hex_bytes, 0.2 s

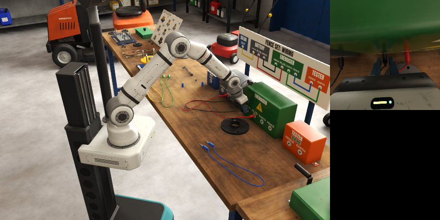R 395 898 1425, 39 91 15, 37 0 -93, 21. Base. Camera 1801, -2 53 85, 100 5 0

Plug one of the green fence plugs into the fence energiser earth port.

8027FF7F5800800800BF0800800800
